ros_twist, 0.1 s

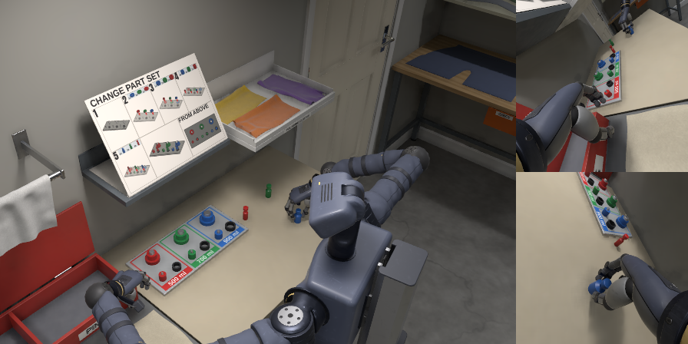R 355 -448 34, 0 0 -100, 83 56 0, 21, tips 15 28 124, 24 64 126, 7 64 126, -10 40 64, -21 39 58. L 573 213 117, 4 -25 -97, -15 95 -26, 50, tips 15 -14 124, 23 -79 125, 6 -80 125, -10 -40 66, -21 -39 59. Base. Camera -209 986 1431, 36 -70 -62, -87 -49 4

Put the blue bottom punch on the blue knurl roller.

right_twist: {linear: {x: 0.000, y: 0.000, z: 0.000}, angular: {x: 0.00, y: 0.00, z: 0.00}}
right_gripper: {position: 0.006}
right_thumb: {thumb_x: 0.000, thumb_y: 0.000, thumb_z: 0.000}
right_index: {index_x: 0.000, index_y: 0.000, index_z: 0.000}
right_middle: {middle_x: 0.000, middle_y: 0.000, middle_z: 0.000}
right_ring: {ring_x: 0.000, ring_y: 0.000, ring_z: -0.015}
right_little: {little_x: 0.006, little_y: 0.005, little_z: -0.018}
left_twist: {linear: {x: 0.000, y: 0.000, z: 0.000}, angular: {x: 0.00, y: 0.00, z: 0.00}}
left_gripper: {position: 0.050}
left_thumb: {thumb_x: 0.000, thumb_y: 0.000, thumb_z: 0.000}
left_index: {index_x: 0.000, index_y: 0.000, index_z: 0.000}
left_middle: {middle_x: 0.000, middle_y: 0.000, middle_z: 0.000}
left_ring: {ring_x: 0.000, ring_y: 0.000, ring_z: 0.000}
left_little: {little_x: 0.000, little_y: 0.000, little_z: 0.000}
cmd_vel: {linear: {x: 0.000, y: 0.000}, angular: {z: 0.00}}
